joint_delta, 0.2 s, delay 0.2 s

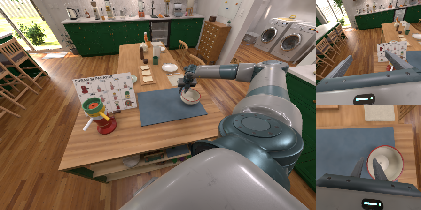R joints 65 81 -83 103 -118 63 66, 546 -616 125, 29 -21 -94, -58 -81 0, 35. L joints 88 68 -38 132 77 -85 -136, 562 321 616, 85 -23 -47, -28 -96 -3, 128. Torso joints 774. Base. Head -36 48. Camera 118 -47 717, 54 -39 -75, -59 -81 0

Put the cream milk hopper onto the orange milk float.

R500498500502498502503500 B500500500 E501500
